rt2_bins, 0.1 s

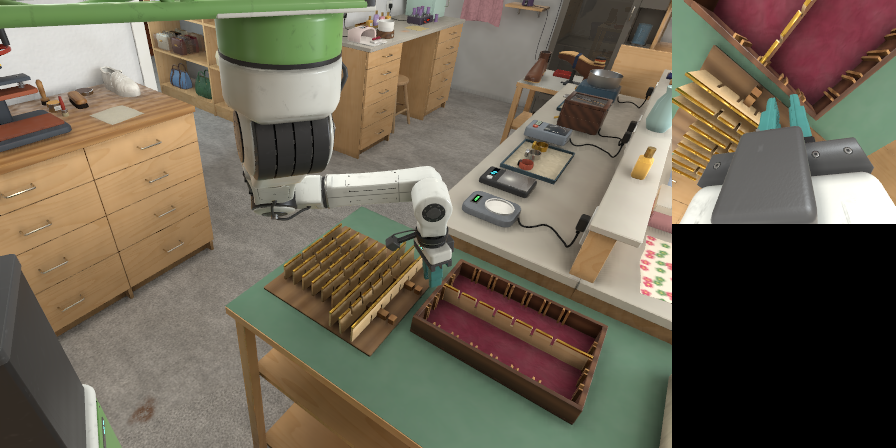R 713 55 937, 20 -4 -98, -20 -98 0, 18. Base. Camera 151 -481 1616, 39 71 -59, 89 -45 4

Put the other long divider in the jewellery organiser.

0 121 135 128 127 124 141 207 128 128 128
